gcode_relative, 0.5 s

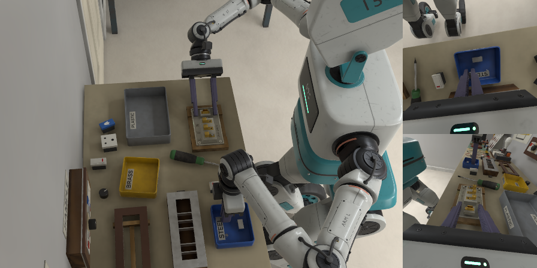R 408 -113 29, -9 85 -51, 99 11 0, 50. L 362 251 25, 0 0 -100, -9 100 0, 8. Base. Camera 510 872 1243, -6 -59 -80, -100 2 5

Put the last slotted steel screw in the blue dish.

T2 G91 G1 X0.4 Y0.2 Z6.4 A0.0 B0.0 C0.0 S17.9
